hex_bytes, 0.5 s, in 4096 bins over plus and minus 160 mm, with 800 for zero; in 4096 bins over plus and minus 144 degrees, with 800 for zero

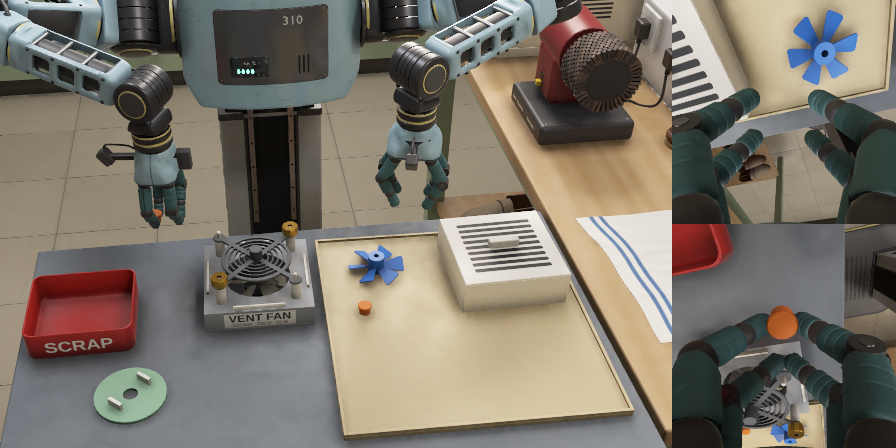R -266 859 1147, 5 100 1, 5 -1 100, 13, tips 18 -16 131, 19 13 132, -19 7 131, -19 -7 131. L 125 831 1167, 1 100 0, -99 1 14, 35, tips 18 25 131, 19 -26 131, -19 -25 131, -19 25 131. Base. Camera 977, 0 61 79, 100 0 0

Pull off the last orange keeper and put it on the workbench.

B698FFB537DC7F55D0FFC8008008008007FE7F4800800800800800800933A6D7FF800802AD4B11800800800800800800800800800800800800800800800
